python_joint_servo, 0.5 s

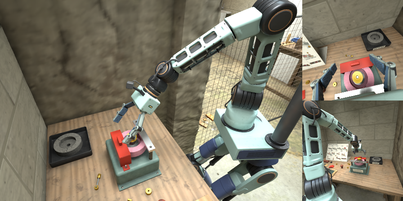R joints -66 14 -63 123 -104 -23 -79, 569 132 1027, 63 27 -73, 38 -93 -1, 118. Torso joints 307. Base. Camera 474 648 1527, -3 -82 -58, -100 4 0
arm.servo_j([-1.149, 0.251, -1.101, 2.153, -1.817, -0.407, -1.378])
arm.gripper.move(0.118)
torso.move(0.307)
base.move(0.000, 0.000, 0.000)

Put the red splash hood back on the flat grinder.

arm.servo_j([-1.622, 0.051, -1.509, 2.142, -2.401, -0.350, -0.869])
arm.gripper.move(0.138)
